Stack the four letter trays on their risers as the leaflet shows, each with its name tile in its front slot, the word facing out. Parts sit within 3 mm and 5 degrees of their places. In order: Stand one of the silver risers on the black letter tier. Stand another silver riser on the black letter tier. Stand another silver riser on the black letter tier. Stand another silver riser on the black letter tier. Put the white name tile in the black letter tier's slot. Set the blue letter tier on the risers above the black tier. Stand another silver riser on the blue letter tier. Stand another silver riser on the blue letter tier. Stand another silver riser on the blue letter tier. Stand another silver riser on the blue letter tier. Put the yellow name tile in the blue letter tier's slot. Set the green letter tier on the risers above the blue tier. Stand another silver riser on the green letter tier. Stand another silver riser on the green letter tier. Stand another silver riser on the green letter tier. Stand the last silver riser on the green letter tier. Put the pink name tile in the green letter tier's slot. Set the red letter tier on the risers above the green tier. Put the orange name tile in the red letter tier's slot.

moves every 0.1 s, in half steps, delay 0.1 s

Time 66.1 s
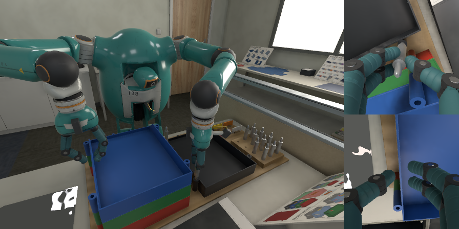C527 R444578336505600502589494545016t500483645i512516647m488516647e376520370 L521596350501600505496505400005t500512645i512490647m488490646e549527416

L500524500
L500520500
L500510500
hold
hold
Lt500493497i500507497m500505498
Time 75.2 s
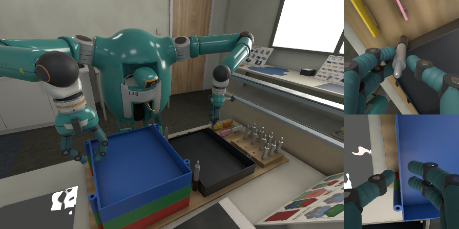C527 R444578336505600502589494545016t500483645i512516647m488516647e376520370 L553600431501600507495507400013t500515646i512484646m488487646e592514485

L500476500i500499500m500496500
L500456500t500501500
L502424496
L510408487
L540432457
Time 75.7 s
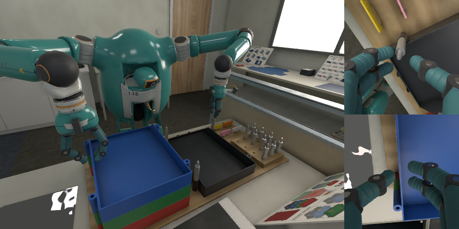C527 R444578336505600502589494545016t500483645i512516647m488516647e376520370 L554587430501600506495506400020t500519646i512482646m488482647e591510487

L572470424500500500500
L587492407e501512450
L591498403e498512440
L591500406
L589502407
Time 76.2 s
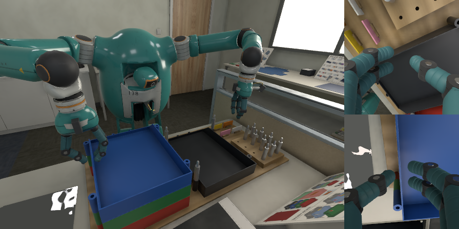C527 R444578336505600502589494545016t500483645i512516647m488516647e376520370 L574580408500600507495507400020t500519646i512482646m488482647e591510478

L590508404
L585518411
L567544430
L548568451
L527568473
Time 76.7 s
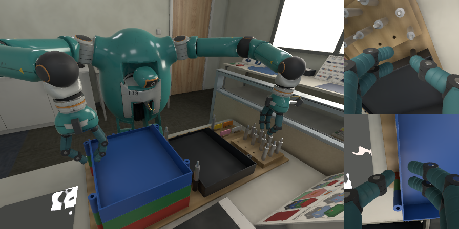C527 R444578336505600502589494545016t500483645i512516647m488516647e376520370 L594587386499600507495507400020t500519646i512482646m488482647e586518457

L512554490
L504530499
L500510500
hold
hold
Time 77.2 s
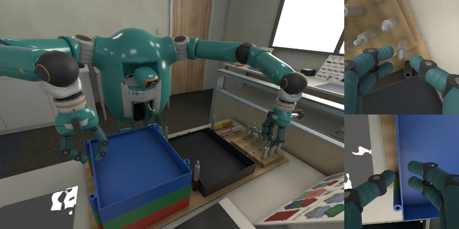C527 R444578336505600502589494545016t500483645i512516647m488516647e376520370 L597596383500600506495506400020t500519646i512482646m488482647e584524452

L498512501499498498500
L498524501
L498534501
L499538498t500495500i500504500m500504500
L499536498m500505500
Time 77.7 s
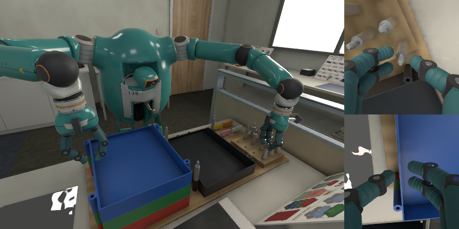C527 R444578336505600502589494545016t500483645i512516647m488516647e376520370 L596602384500600506496506400020t500519646i512482646m488482647e584526453

L500528500t500495500i500505500m500505500
L501514502t500495500i500505500m500505500
Lt500495500i500505500m500505500
Lt500499500i500505500m500505500
Lt500497499i500502499m500502499
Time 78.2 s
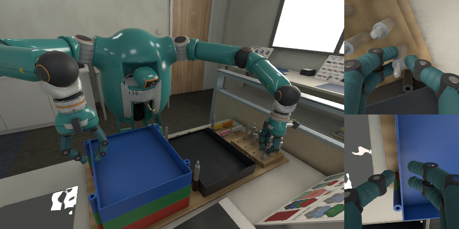C527 R444578336505600502589494545016t500483645i512516647m488516647e376520370 L596607384500600506496506400007t500513646i512488647m488488647e584529452

L500502500t500493497i500504498m500504498
L500500500t500488495i500506497m500506497
L500486500t500488495i500507497m500507497
L500470500i500509497m500508497
L499454498
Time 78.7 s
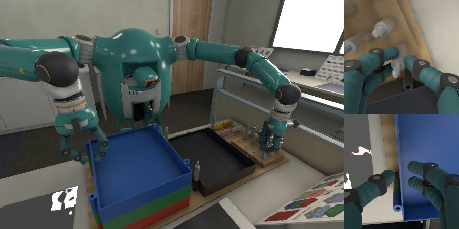C527 R444578336505600503589494545016t500483645i512516647m488516647e376520370 L596605384500600506496506400005t500511645i512488647m488489646e584529452

L496446498i500509496
L481444495
L462446492e500466500
L447466489
L437490486
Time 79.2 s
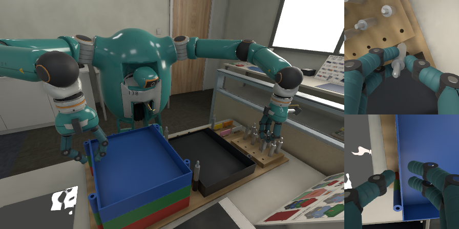C527 R444578336505600503589494545016t500483645i512516647m488516647e376520370 L591591382501600505496505400004t500511645i512489646m488490646e585521453

L444500488
L461500490
L481500495
hold
hold
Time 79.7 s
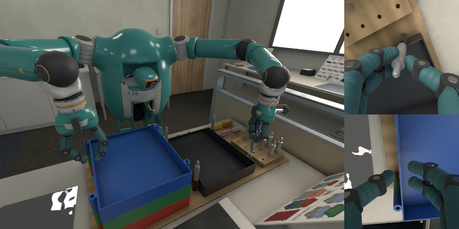C527 R444578336505600502589494545016t500483645i512516647m488516647e376520370 L580591380501600506496506400004t500511645i512489646m488490646e583521451

hold
L497512500503500500500
L494522499
L494520499
L497510500
L500510500
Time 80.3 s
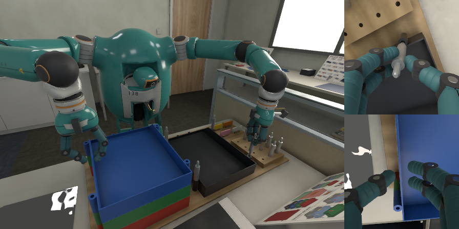C527 R444578336505600502589494545016t500483645i512516647m488516647e376520370 L579594380501600507496507400004t500511645i512489646m488490646e583522450

L501516502
L501522502
L500524500
L499522498
L500520500
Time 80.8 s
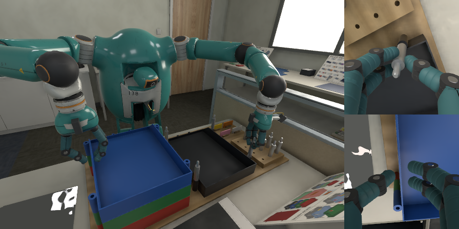C527 R444578336505600502589494545016t500483645i512516647m488516647e376520370 L579598380501600507496507400004t500511645i512489646m488490646e583524449

L500512500
hold
L500506503502500499500
hold
Lt500492497i500507498m500505498
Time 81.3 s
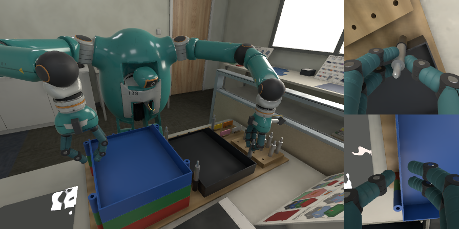C527 R444578336505600502589494545016t500483645i512516647m488516647e376520370 L579600380501600507496507400004t500511645i512489646m488490646e582525449

L500504503t500497499i500502499m500502499
L500502503t500501500i500499500m500499500
Lt500502500i500498500m500498500
L500502500t500503500i500497500m500497500
Lt500504500i500496500m500495500
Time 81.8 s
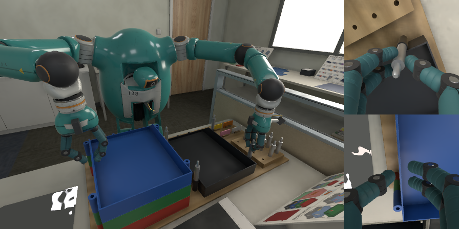C527 R444578336505600503589494545016t500483645i512516647m488516647e376520370 L579600380501600507496507400007t500513646i512487646m488489646e582525449

Lt500506500i500494500m500493500
L500498500i500496500m500495500
L500492500i500498500
L500476500t500501500
L501456502t500498500i500502500m500502500
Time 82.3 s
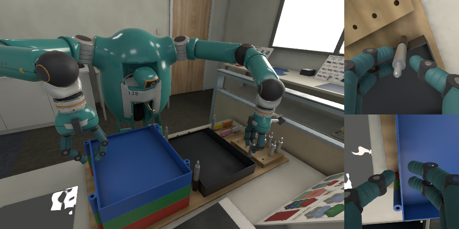C527 R444578336505600502589494545016t500483645i512516647m488516647e376520370 L579600380501600507496508400020t500519646i512482646m488482646e582525449

L501426504500496500500t500496499m500502500
L501406514500492500500t500498500
L510430556501486502500t500496499i500502500m500502500
L516470603501480502500t500501500i500501500m500500501
L521492624501478502500
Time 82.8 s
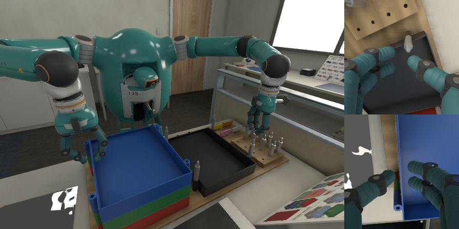C527 R444578336505600502589494545016t500483645i512516647m488516647e376520370 L580582386501600507502507400015t500516645i512484646m488484646e586516456

L521500627500478503500
L521504627503478503500
L519506626503478503500
L519520616501474502500
L517536607501472502500
